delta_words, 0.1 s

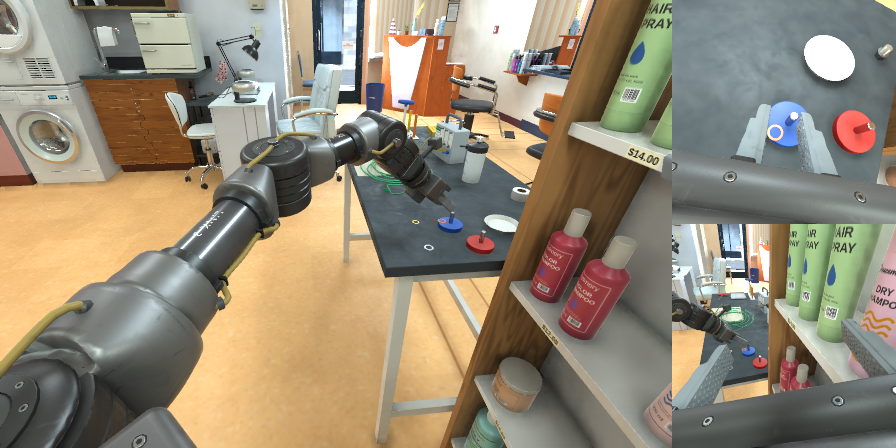R 325 78 223, 23 7 97, 94 -28 -20, 110. L 270 372 702, 69 68 25, 37 -3 -93, 28. Camera 438, 0 53 85, 100 0 0

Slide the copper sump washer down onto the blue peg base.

R right 0 L left 3 down 8 away 1 tipaway 1 cw 9 tipright 2
